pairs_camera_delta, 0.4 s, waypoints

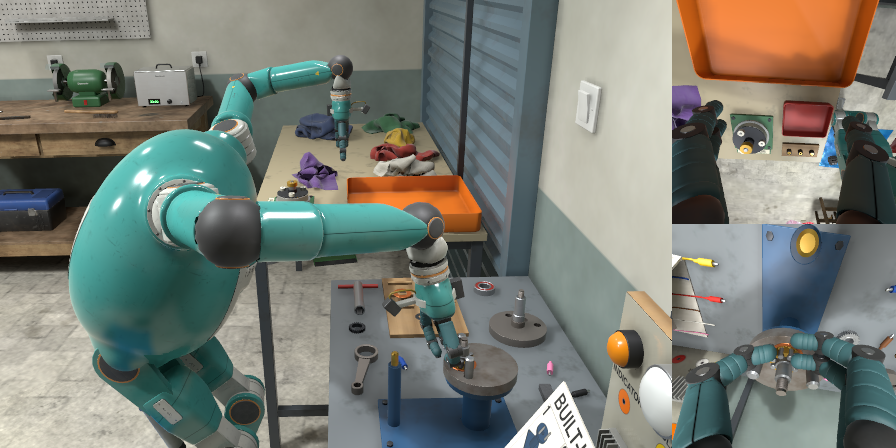R 182 220 975, 23 93 29, -16 -26 95, 13, tips 0 -16 130, 12 14 131, -12 14 130. L 20 -222 1769, 3 92 38, 1 38 -93, 126, tips 0 75 145, 12 -74 147, -12 -74 147. Base. Camera 726, -2 -92 -38

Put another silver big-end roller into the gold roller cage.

R: position x=-3 y=+4 z=-10 rotation rx=+0.1 ry=-0.1 rz=+0.0 grip=+1 thumb thumb_x=+0 thumb_y=+0 thumb_z=+0 index index_x=+0 index_y=+0 index_z=+0 middle middle_x=+0 middle_y=+0 middle_z=+0 | L: position x=+0 y=+0 z=+0 | base forward=+0 left=+0 turn_left=+0.0
